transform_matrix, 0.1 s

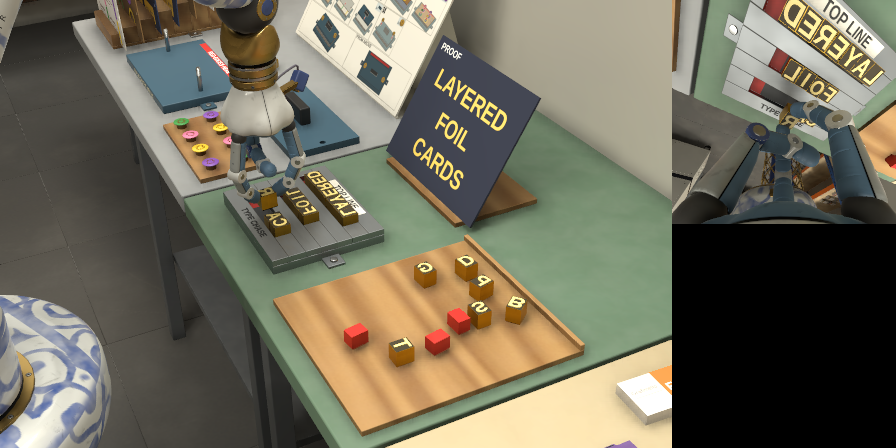R 545 57 57, 0 0 -100, -41 -91 0, 28, tips 0 29 103, 16 8 146, -17 8 147. Base. Camera -186 -734 689, 62 56 -54, 65 -76 -4
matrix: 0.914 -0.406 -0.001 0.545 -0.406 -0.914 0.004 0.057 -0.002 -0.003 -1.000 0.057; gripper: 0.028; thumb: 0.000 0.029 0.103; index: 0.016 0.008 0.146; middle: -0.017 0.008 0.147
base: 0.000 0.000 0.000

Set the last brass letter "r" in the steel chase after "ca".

matrix: 0.912 -0.409 -0.005 0.545 -0.409 -0.912 0.008 0.056 -0.008 -0.005 -1.000 0.057; gripper: 0.013; thumb: 0.000 0.028 0.102; index: 0.005 0.007 0.142; middle: -0.006 0.007 0.143
